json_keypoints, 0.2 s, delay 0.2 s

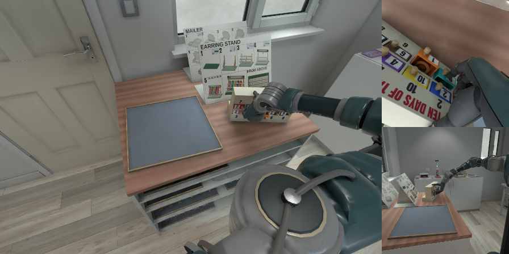R 257 -675 932, 58 -75 -33, -20 26 -94, 64, tips 14 -9 124, 15 96 125, 7 44 74, -10 40 66, -22 39 59. Base. Head -50 48. Camera 99 -64 1421, 43 -51 -74, -77 -64 0
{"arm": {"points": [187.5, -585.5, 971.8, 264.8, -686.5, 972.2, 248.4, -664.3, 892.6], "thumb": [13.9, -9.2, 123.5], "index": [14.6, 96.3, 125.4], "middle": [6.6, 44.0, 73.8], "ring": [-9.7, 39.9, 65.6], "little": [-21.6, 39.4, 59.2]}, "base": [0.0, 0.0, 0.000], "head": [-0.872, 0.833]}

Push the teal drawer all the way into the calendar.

{"arm": {"points": [188.3, -586.1, 963.0, 264.2, -685.2, 960.9, 252.0, -669.3, 895.1], "thumb": [14.1, 19.0, 125.6], "index": [15.8, 83.6, 126.9], "ring": [-9.7, 39.8, 65.6], "little": [-21.3, 39.3, 58.9]}, "base": [0.1, -0.1, 0.000]}
